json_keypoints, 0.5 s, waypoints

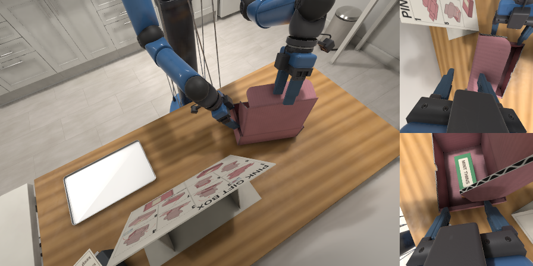R 500 -67 85, 21 53 -82, 93 -37 0, 80. L 606 19 262, 30 -26 -92, -86 34 -38, 56. Base. Camera 811 -344 692, -45 19 -87, 49 87 -6
{"right": {"points": [475.6, -131.3, 183.2, 453.9, -49.0, 85.0, 547.0, -85.8, 84.5]}, "left": {"points": [569.7, 50.4, 371.5, 573.4, 31.6, 247.1, 638.8, 6.0, 276.1]}, "base": [0.0, 0.0, 0.000]}

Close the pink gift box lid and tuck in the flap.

{"right": {"points": [476.9, -128.3, 168.9, 452.0, -48.0, 69.6, 545.4, -84.6, 67.3]}, "left": {"points": [518.6, 71.9, 344.1, 529.8, 49.5, 220.7, 593.4, 24.8, 254.4]}, "base": [0.1, 0.0, 0.000]}
